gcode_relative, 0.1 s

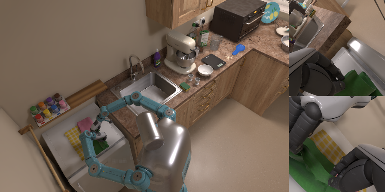R 635 -49 924, 14 1 -99, 43 90 7, 0, tips 16 42 123, 21 57 126, 4 54 124. L 543 1 924, 11 -5 -99, 44 90 0, 0, tips 16 -43 123, 22 -56 125, 4 -56 124. Base. Camera -193 579 2399, 32 -58 -75, -91 -41 -6

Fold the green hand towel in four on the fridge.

T1 G91 G1 X3.3 Y7.0 Z-3.0
T2 G91 G1 X3.8 Y6.7 Z-4.1
